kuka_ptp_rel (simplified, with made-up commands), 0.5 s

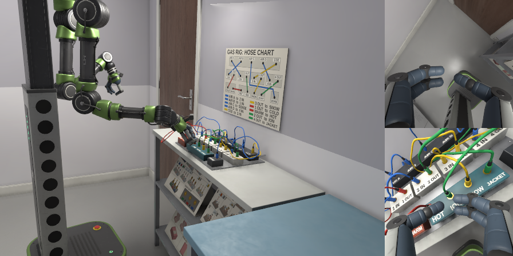R joints 36 -12 100 64 -61 59, 508 -389 920, 65 -21 -73, -55 -79 -26, 15, tips 0 -17 130, 12 15 130, -12 16 130. L joints 26 -14 140 27 -110 100, 358 341 1058, 11 33 -94, 48 -84 -24, 16, tips 0 17 130, 12 -16 131, -12 -16 130. Torso joints 743. Base. Camera -287 -1556 1334, 54 81 -24, 84 -55 3

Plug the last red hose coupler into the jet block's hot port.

R: PTP_REL {A1 -1.51, A2 3.01, A3 -3.98, A4 0.19, A5 1.78, A6 -0.28}
R: GRIP(14.5)
R: SET_middle({middle_x 0.0, middle_y -1.1, middle_z 0.1})
